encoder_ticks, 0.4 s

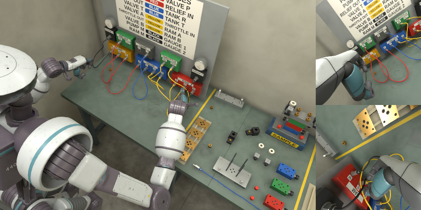R joints 36 34 -15 104 42 -59 172, 804 -265 917, 89 46 -7, -3 -8 -100, 14, tips 22 34 153, 23 82 155, 9 54 93. L joints 17 34 -1 139 16 -74 26, 579 278 973, 34 -1 -94, -94 0 -34, 18, tips 24 -31 133, 25 -85 135, 9 -54 93. Torso joints 499. Base. Camera -68 -651 2067, 50 32 -80, 56 -83 2
2462,2440,1876,3236,2522,1373,4004,14,22,34,153,23,82,155,9,54,93,2238,2429,2042,3629,2233,1201,2344,18,24,-31,133,25,-85,135,9,-54,93,499,0,0,2048

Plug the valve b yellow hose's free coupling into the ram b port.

2402,2248,2009,3298,2288,1296,4015,16,21,32,153,23,82,155,9,54,93,2240,2429,2041,3630,2231,1200,2344,19,24,-31,133,25,-86,135,9,-54,93,499,0,0,2048
